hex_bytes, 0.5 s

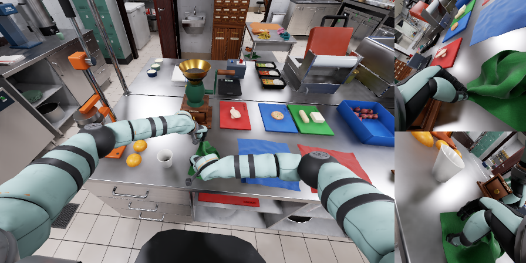R -9 617 334, 0 100 1, -38 -1 93, 42, tips 12 12 104, 18 67 105, 3 67 105. L 21 586 479, 0 100 0, -74 0 -68, 0, tips 11 -34 105, 16 -44 106, 4 -36 104. Base. Head 6 46. Camera 1489, 0 74 68, 100 0 0

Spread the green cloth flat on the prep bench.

7FA80A7CA80080080079C8008008008008008008008008007FC7FD803800800800FFF800800800800800800800800800800800800800800
